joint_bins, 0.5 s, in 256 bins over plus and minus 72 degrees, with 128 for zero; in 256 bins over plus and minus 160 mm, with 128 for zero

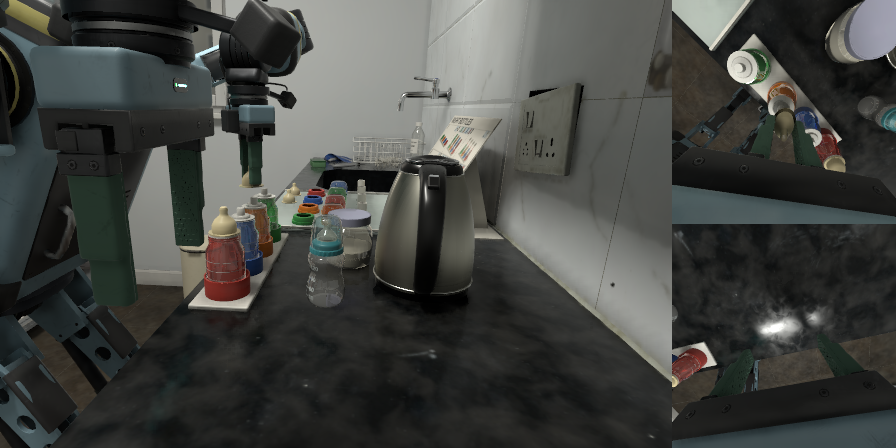R joints 113 81 -71 115 97 -105 35, 402 -431 180, 0 1 -100, -1 -100 -1, 89. L joints 141 19 -101 122 -71 75 -46, 343 28 156, 1 0 -100, 59 -81 1, 25. Torso joints 415. Base. Camera 534 -680 276, -5 96 -27, 100 6 3

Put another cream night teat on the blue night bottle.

128 128 128 128 128 128 128 206 126 107 131 109 130 129 130 49 128 128 128 128
